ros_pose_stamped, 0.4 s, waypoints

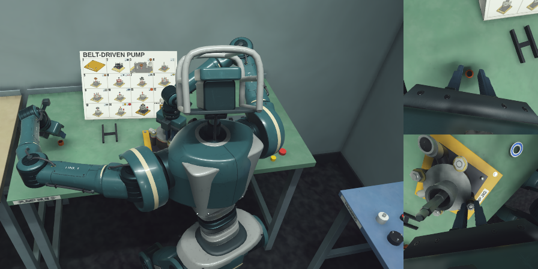R 342 -42 102, 0 0 -100, -91 -42 0, 16. L 623 326 56, 33 -38 -86, -76 -65 0, 34. Base. Camera -550 465 1082, 59 -44 -68, -54 -84 7
right_pose: {position: {x: 0.3423, y: -0.0420, z: 0.1022}, orientation: {x: -0.844, y: 0.537, z: 0.001, w: 0.001}}
right_gripper: {position: 0.0161}
left_pose: {position: {x: 0.6228, y: 0.3259, z: 0.0556}, orientation: {x: 0.876, y: -0.406, z: 0.236, w: 0.109}}
left_gripper: {position: 0.0343}
base: {forward: 0.0000, left: 0.0000, turn_left: 0.000}

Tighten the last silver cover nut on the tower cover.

right_pose: {position: {x: 0.3417, y: -0.0413, z: 0.1022}, orientation: {x: -0.844, y: 0.537, z: 0.001, w: 0.002}}
right_gripper: {position: 0.0271}
left_pose: {position: {x: 0.6226, y: 0.3260, z: 0.0556}, orientation: {x: 0.876, y: -0.406, z: 0.237, w: 0.109}}
